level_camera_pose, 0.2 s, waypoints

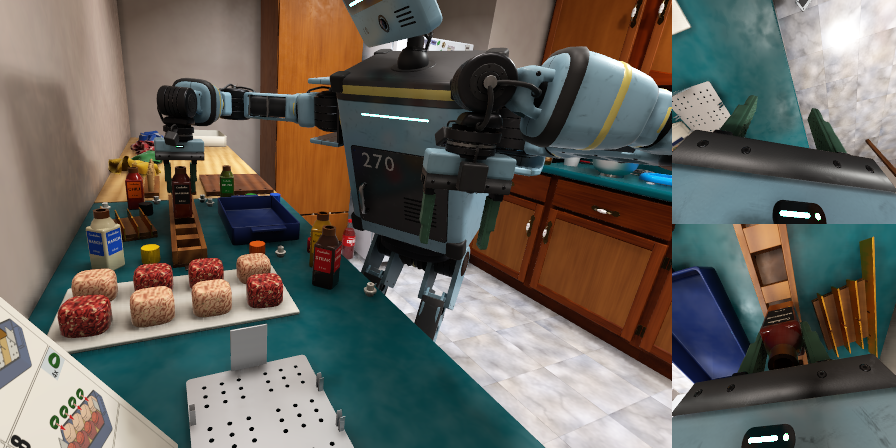R -377 247 930, -2 100 0, -91 -2 -41, 44. L 184 180 505, 0 100 1, 100 0 -10, 72. Base. Camera 378, 2 32 95, 100 -7 0
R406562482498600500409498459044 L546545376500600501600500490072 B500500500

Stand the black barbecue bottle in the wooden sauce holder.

R406562482498600500409498459039
